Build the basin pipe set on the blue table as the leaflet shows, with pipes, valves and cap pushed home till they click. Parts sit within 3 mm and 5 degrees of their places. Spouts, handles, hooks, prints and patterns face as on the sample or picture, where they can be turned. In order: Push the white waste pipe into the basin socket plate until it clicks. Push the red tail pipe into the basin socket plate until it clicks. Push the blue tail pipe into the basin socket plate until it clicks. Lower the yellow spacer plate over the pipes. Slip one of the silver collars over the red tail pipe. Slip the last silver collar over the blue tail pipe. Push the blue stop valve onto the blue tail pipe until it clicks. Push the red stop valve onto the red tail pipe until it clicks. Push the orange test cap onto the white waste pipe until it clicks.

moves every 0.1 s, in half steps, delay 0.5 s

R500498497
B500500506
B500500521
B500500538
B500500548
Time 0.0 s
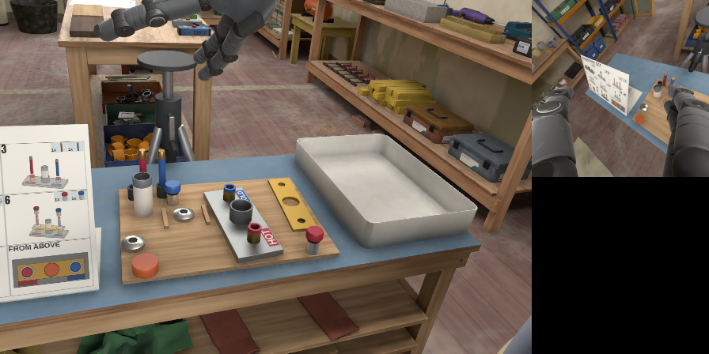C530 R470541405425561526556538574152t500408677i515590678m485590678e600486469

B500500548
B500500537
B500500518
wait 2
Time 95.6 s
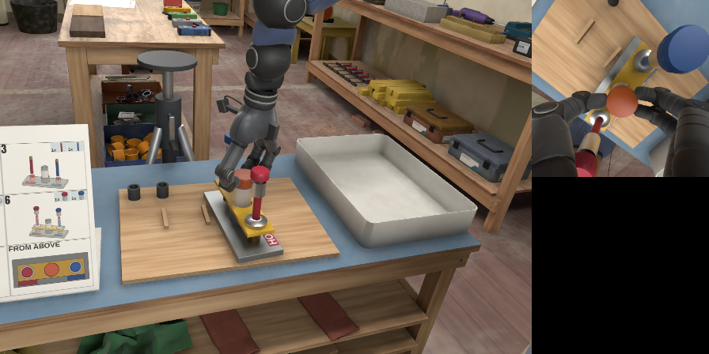C530 R500614444489599509554498584038t500470658i515529659m485531660e597476475

R501494496
R501492496
hold
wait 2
R500504497
R500514497
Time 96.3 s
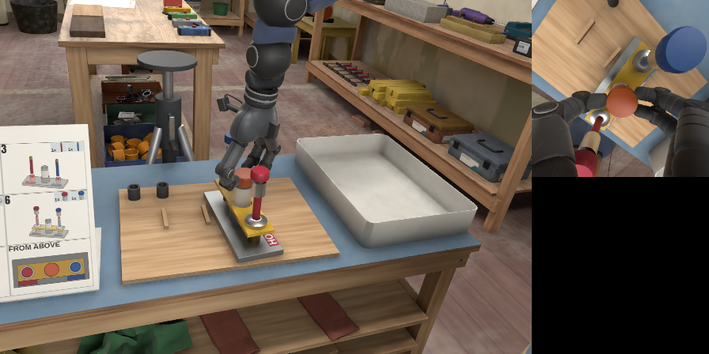C530 R500613444489599510554498584038t500470658i515529659m485531660e597475475

R501520499
R503524497
R503528497
R503532497
R503532497
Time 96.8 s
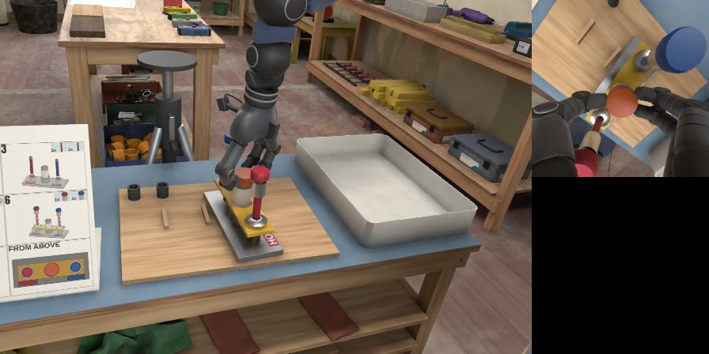C530 R500614444489599510554498584038t500470657i515529659m485531660e596476475

hold
hold
R506518497
R504506496
R504498496
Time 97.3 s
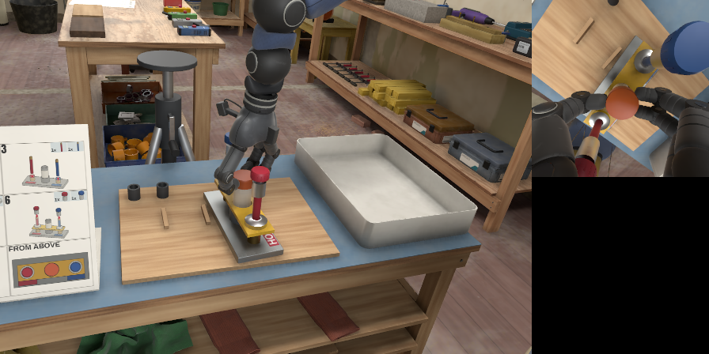C530 R499616444489599510554498584038t500470655i515530657m485531658e596478475

R504490496
hold
hold
hold
hold
R503494497
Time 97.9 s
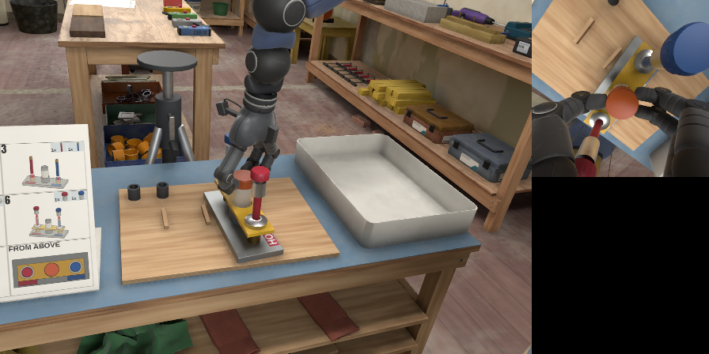C530 R500616444489599509554498584037t500470656i515529658m485530659e597477475

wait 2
Rt500508497i500494498m500493497
R500496497t500500499i500499500m500499500
Rt500498500i500501500m500501500
R500498497t500497500i500503500m500503500
Rt500497500i500504501m500504500
Ri500503502
Ri500503502
Rt500498501i500501500
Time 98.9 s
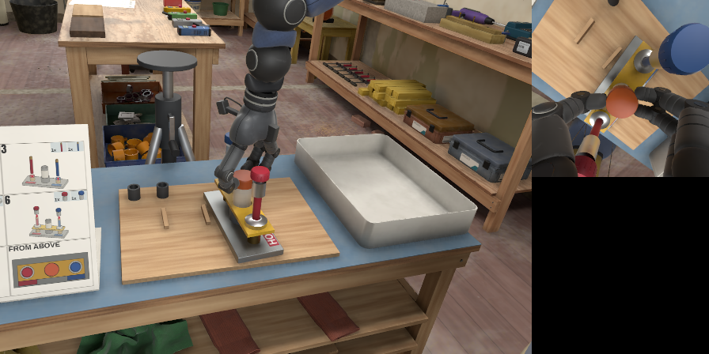C530 R500615444489599509554498584039t500469657i515530659m485531660e597477475

R500496497t500498503i500503503m500502503
R500482497t500495511i500511516m500510516
R500464497t500488518i500509515m500508515
R507436493t500489515
R513414487i500505504m500505504e527446496
R520400483t500497503i500504503e533436493
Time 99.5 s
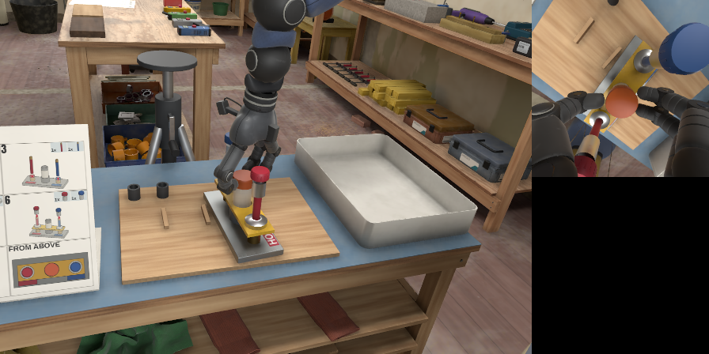C530 R500615444489599510554498584048t500464658i515535661m485536661e596477475

R524392482t500499500e537434492
R526394480t500499500m500501501e538438490
R523402483499500499500e535444490
R517428486t500499500
R511448489
